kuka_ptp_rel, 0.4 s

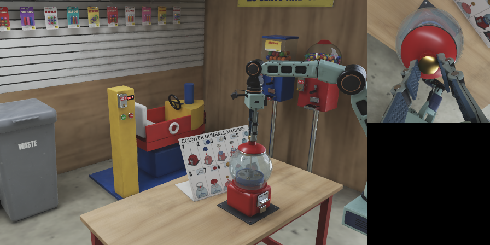R joints -43 23 -21 71 9 88 150, 481 249 1091, -2 0 -100, 79 -61 -2, 32. Torso joints 263. Base. Camera -413 1361 1604, 73 -60 -31, -64 -77 0

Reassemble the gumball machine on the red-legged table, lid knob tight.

PTP_REL {A1 -0.21, A2 -0.37, A3 -0.11, A4 0.54, A5 -0.27, A6 -0.58, A7 0.94}
GRIP(43.6)
